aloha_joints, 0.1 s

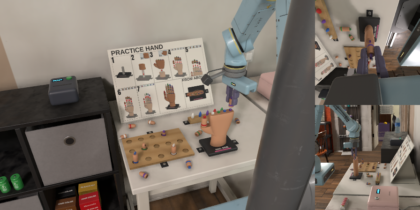R joints 2 12 -9 126 -10 49 50, 426 -63 185, 1 0 -100, -97 -24 -1, 13. Torso joints 472. Base. Camera -216 359 608, 83 -23 -51, -28 -96 -3
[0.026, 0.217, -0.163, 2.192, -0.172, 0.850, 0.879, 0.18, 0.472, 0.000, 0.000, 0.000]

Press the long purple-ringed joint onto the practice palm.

[0.017, 0.226, -0.168, 2.190, -0.184, 0.853, 0.900, 0.05, 0.472, 0.000, 0.000, 0.000]
